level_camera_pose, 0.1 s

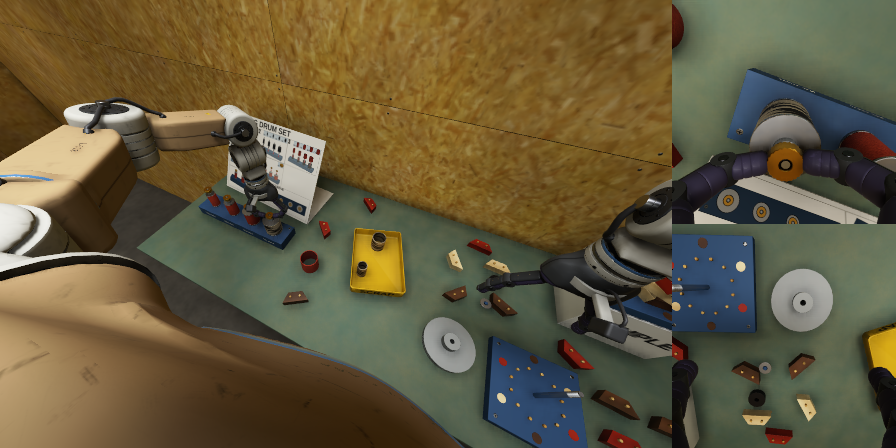R 338 396 130, 0 100 0, -88 0 47, 126, tips 0 -74 146, 0 74 147. L -213 556 466, 0 100 0, -100 0 7, 19, tips 0 19 129, 0 -17 130. Base. Head 28 51. Camera 658, 0 78 62, 100 0 0
R584599282500600500412500547126t500500500i500500500 L447639367500600500400500507019t500500500i500500500 B500500500 E500500

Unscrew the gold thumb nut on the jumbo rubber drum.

L447639367500600500408500460005t500492497i500514493
